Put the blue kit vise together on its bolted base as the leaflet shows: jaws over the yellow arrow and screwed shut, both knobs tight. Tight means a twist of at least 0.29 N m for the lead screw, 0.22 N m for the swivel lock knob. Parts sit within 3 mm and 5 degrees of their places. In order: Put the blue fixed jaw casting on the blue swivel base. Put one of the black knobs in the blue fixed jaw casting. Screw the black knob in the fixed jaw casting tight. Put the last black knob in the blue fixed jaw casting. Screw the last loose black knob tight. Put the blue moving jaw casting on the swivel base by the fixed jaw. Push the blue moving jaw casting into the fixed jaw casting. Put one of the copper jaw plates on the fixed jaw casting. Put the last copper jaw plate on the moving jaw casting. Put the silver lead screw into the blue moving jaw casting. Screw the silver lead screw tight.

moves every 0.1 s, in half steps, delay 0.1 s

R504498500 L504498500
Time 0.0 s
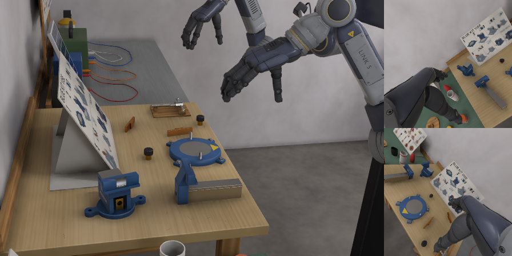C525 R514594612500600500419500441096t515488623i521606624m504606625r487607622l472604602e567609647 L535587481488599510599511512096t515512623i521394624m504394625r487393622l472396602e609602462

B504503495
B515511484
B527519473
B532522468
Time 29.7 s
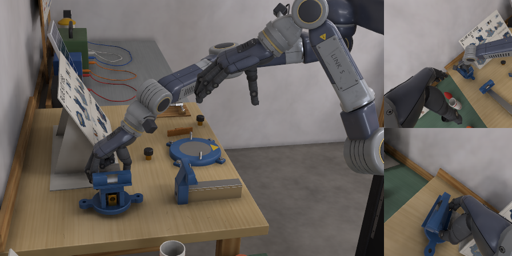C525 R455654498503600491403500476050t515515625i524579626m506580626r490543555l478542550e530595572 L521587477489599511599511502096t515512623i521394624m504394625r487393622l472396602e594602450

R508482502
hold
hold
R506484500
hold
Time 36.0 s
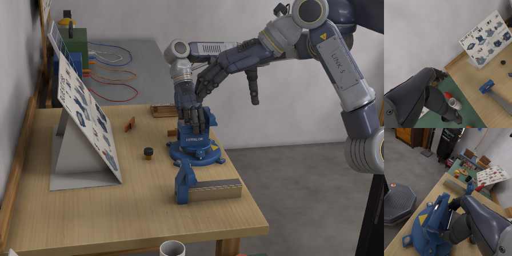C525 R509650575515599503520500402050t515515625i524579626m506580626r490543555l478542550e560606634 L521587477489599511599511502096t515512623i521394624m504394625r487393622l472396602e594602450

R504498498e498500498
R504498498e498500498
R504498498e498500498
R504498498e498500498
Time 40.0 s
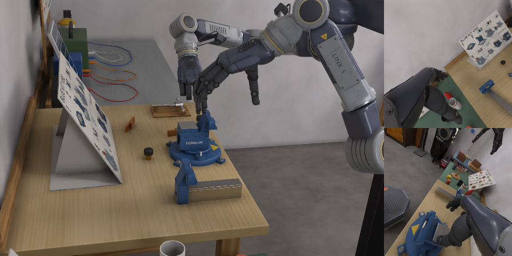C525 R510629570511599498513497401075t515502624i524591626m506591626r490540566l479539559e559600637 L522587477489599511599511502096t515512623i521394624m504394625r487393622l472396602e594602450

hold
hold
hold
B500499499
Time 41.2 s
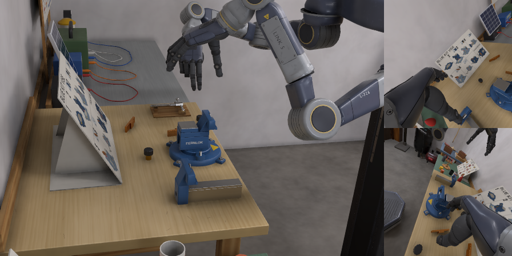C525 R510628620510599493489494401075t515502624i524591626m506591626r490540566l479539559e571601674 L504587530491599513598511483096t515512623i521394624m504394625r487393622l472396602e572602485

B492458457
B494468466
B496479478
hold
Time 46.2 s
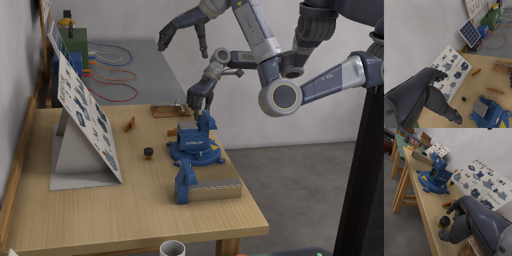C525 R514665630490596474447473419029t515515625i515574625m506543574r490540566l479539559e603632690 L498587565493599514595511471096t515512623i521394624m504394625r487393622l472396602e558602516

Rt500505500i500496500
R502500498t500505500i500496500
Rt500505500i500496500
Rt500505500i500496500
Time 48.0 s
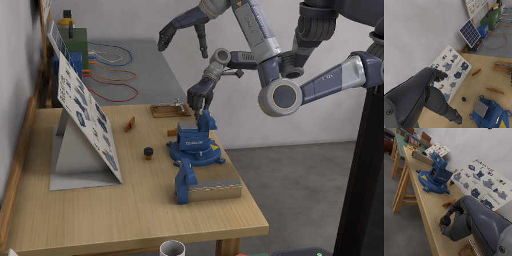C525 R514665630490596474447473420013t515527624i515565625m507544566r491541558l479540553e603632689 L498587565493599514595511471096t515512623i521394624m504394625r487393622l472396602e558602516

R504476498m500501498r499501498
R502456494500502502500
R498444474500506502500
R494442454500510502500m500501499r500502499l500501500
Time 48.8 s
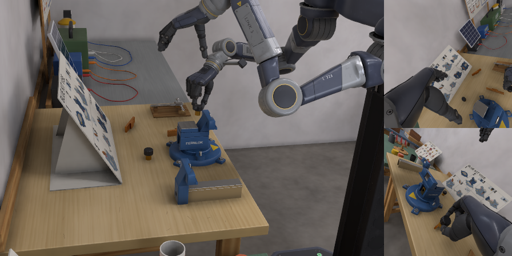C525 R511649614484595474439470427014t515527624i515565625m507545562r490543556l478542551e595629691 L498587564493599514595511471096t515512623i521394624m504394625r487393622l472396602e558602516

R491470426496514504500
R491474434494514504500
R492492442492512506500
R496510454492510508500
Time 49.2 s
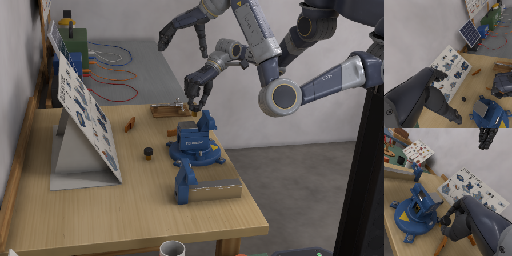C525 R508643598479594473432466435014t515527624i515565625m507545562r490543556l478542551e584632685 L498587565493599514595511471096t515512623i521394624m504394625r487393622l472396602e558602516

R502526474492506508500
R504536490492502510500e540526484
R504534498494502508500e538518492
R504526502496502506500
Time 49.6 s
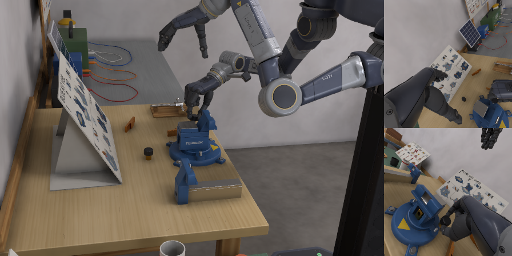C525 R507650593472591468432458440014t515527624i515565625m507545562r490543556l478542551e588639679 L498587564493599514595511471096t515512623i521394624m504394625r487393622l472396602e558602516

R504514500498500504500
hold
hold
R502498500
hold
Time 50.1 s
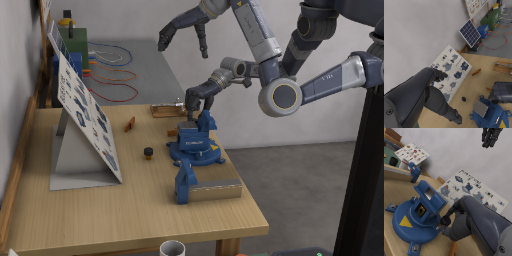C525 R507652593470589467433456441014t515527624i515565625m507545562r490543556l478542551e593640679 L498587564493599514595511471096t515512623i521394624m504394625r487393622l472396602e558602516

hold
R504506502494498502500
R504512504490498504500
R502512504
R502508500498500500500
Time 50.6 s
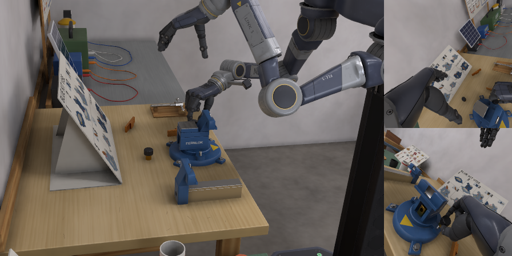C525 R507654593469588463434453442014t515527624i515565625m507545562r490543556l478542551e595640680 L498587564493599514595511471096t515512623i521394624m504394625r487393622l472396602e558602516

R498506496
R496502492500500498500
R494500490508500490500
R490498490518500482500
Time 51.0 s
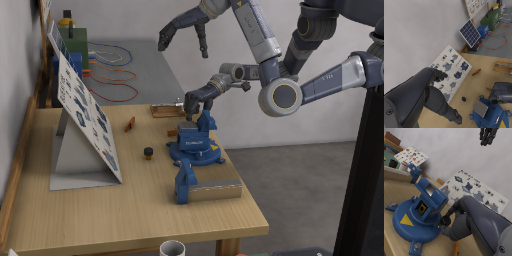C525 R507655593470588462434452442014t515527624i515565625m507545562r490543556l478542551e594640679 L498587564493599514595511471096t515512623i521394624m504394625r487393622l472396602e558602516

R490498490522500476500
R492500490522500476500
R498500494514500486500
R502504498504502496500
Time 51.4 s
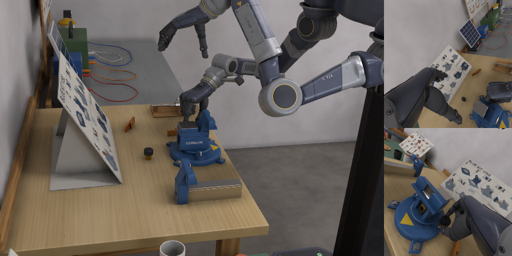C525 R505656591486596476428473436014t515526624i515565625m507545562r490543556l478542551e579636678 L498587565493599514595511471096t515512623i521394624m504394625r487393622l472396602e558602516

R504504500500516500500
R506502500500530500500
R504500498500536502500
R504500498500534502500
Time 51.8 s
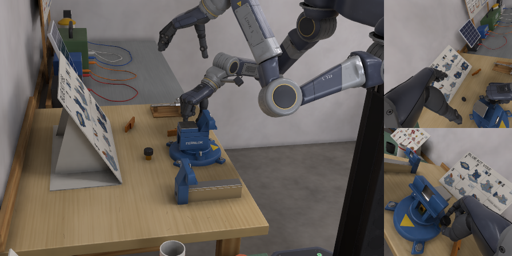C525 R505657591485597480420476445014t514527624i515565625m507545562r490543556l478542551e580639674 L498587565493599514595511471096t515512623i521394624m504394625r487393622l472396602e558602516

R502500500500520500500
R502500500
hold
hold
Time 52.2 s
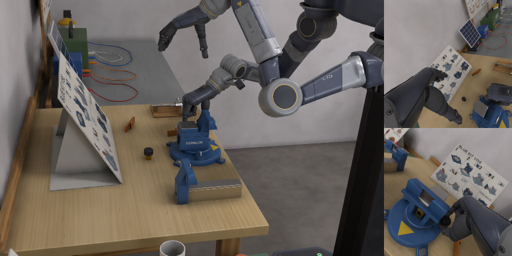C525 R505657591482597482412476458013t514527624i515565625m507545562r490543556l478542551e582643669 L498587564493599514595511471096t515512623i521394624m504394625r487393622l472396602e558602516

R502498500t501507498i501493498
Rt500499500i500499500
R502496500t500498500i500501500
Rt500498500i500503500
R506496496494500492500t500497500i500504500
R510498490488500482500t500493500i500509500m500499503r500499502l500499501
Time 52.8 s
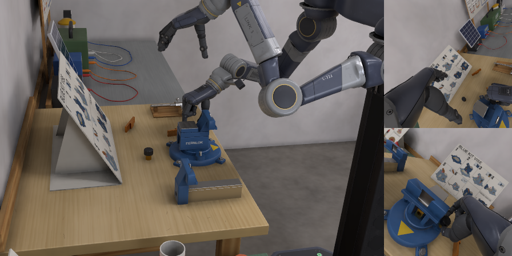C525 R505657591482597482412476458017t514524624i515567625m507545562r490543556l478542551e582643669 L498587564493599514595511471096t515512623i521394624m504394625r487393622l472396602e558602516

R512500488488500480500t501494500m500499506r500496503l501497503
R512500490488500480500r500499505l500499504
R512498490486500478500t501498500m500500506r500499503l500499503
R512498492486500480500m500500506r500501505l500501504e488492506
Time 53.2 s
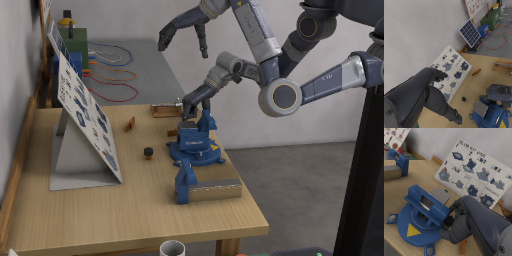C525 R508657589496596474410486460027t514518624i515576625m507544567r490540559l478539554e580642669 L498587564493599514595511471096t515512623i521394624m504394625r487393622l472396602e558602516

R514500508492500488500m500499505r500499505l501499504
R516500524r500499505l501499504
R512498530r500500502
R504498530r500500501
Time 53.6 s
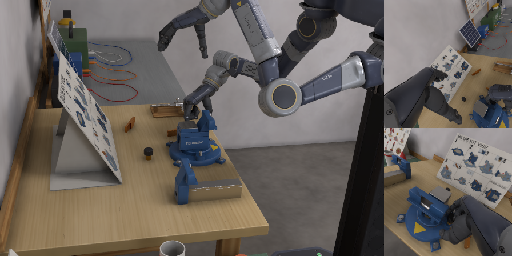C525 R511656590506594468408492461028t515518624i515577626m507543574r490540565l479539558e581642671 L498587564493599514595511471096t515512623i521394624m504394625r487393622l472396602e558602516

R500500534
R498498542i498493499
R484498538i498486499
R474498520i498481499
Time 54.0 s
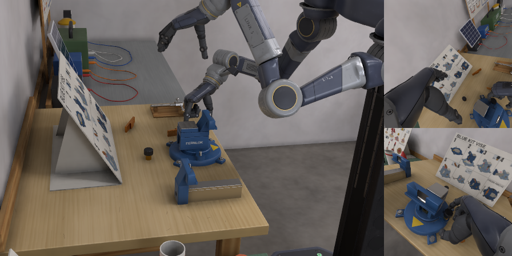C525 R511657596506594468409492460034t515517624i516590626m507543574r490540566l479539559e585642673 L498587563493599514595511471096t515512623i521394624m504394625r487393622l472396602e558602516

R476498482i500486499
R482498450i499499500
R506500444i500504500e472496484
R530500456i500505501
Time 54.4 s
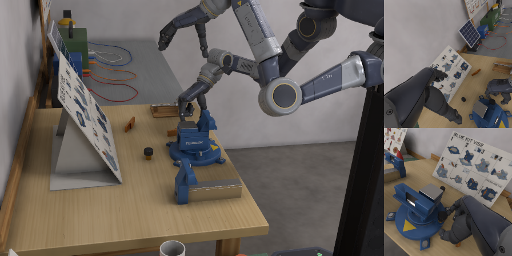C525 R506656594506594468408492461025t515517624i515571625m507543574r490540566l479539559e578640672 L498587565493599514595511471096t515512623i521394624m504394625r487393622l472396602e558602517

R532498490
R524496518
R512498530
R504500532
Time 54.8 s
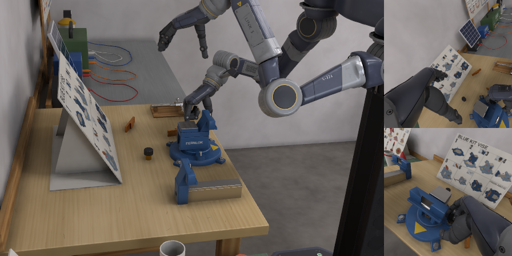C525 R511656590505594468408492461028t515517624i515578626m507543574r490540566l479539559e581642671 L498587564493599514595511471096t515512623i521394624m504394625r487393622l472396602e558602516

R500500536i499495499
R496500542i498490499
R486498538i498484499
R476498520i499480499
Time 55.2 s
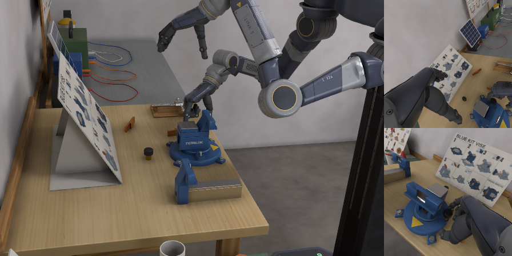C525 R510657596506594468409492460034t515517624i515590626m507543574r490540566l479539559e585642672 L497587563493599514595511471096t515512623i521394624m504394625r487393622l472396602e558602516

R476498480i501486498e460484500
R482498448i500499500e452486488
R504500444i500505501e472500482
R530500456i500506501
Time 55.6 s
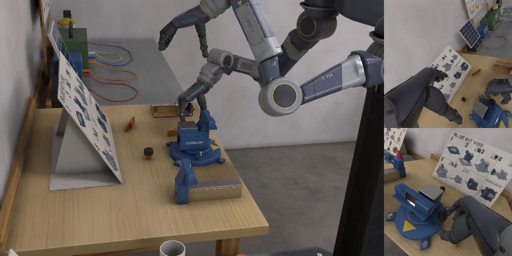C525 R506656594506594468408492461025t515517624i515571624m507543574r490540566l479539559e578639672 L498587565493599514595511471096t515512623i521394624m504394625r487393622l472396602e558602517

R534498490
R526496520
R512498532
R502500530i500498500
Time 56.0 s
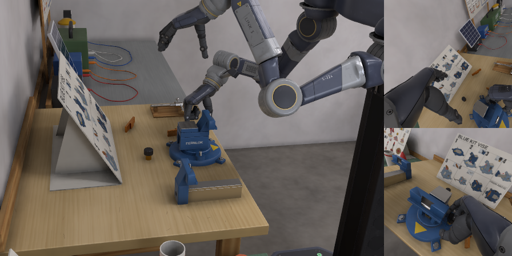C525 R511656590505594468408492461028t515517624i515578625m507543574r490540566l479539559e581642671 L498587564493599514595511471096t515512623i521394624m504394625r487393622l472396602e558602516

R498500538
R496500544i498490499
R486498538i497483499
R476498520i498479499
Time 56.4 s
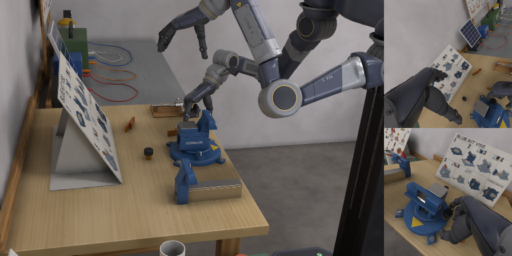C525 R511657595506594468409492460035t515517624i516591625m507543574r490540566l479539559e585642673 L497587563493599514595511471096t515512623i521394624m504394625r487393622l472396602e558602516

R474500482i500484498e460484500
R480500450i500499500e452486488
R506498444i500505501e472500482
R532498456i501507501e498510484
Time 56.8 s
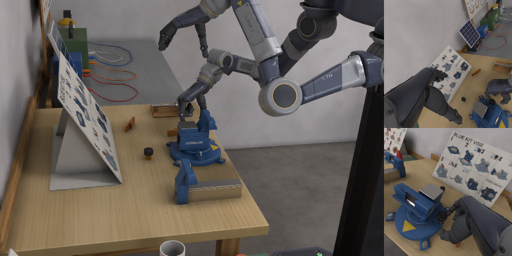C525 R505657594506594468408492461024t515517624i514570624m507543574r490540566l479539559e578639673 L498587565493599514595511471096t515512623i521394624m504394625r487393622l472396602e558602517

R534498490
R524498520
R512500530
R502500530i499498500
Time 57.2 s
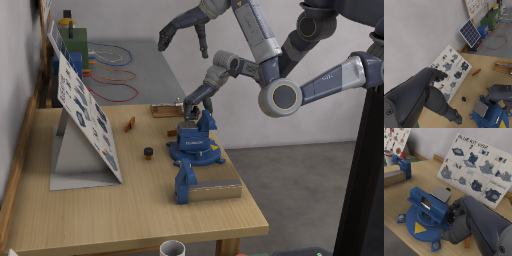C525 R511657590505594468408492461028t515517624i516578625m507543574r490540566l479539559e581642671 L498587564493599514595511471096t515512623i521394624m504394625r487393622l472396602e558602516

R498500538i498494500
R496500544i497490499
R486498538i497483499
R476498520i498479499
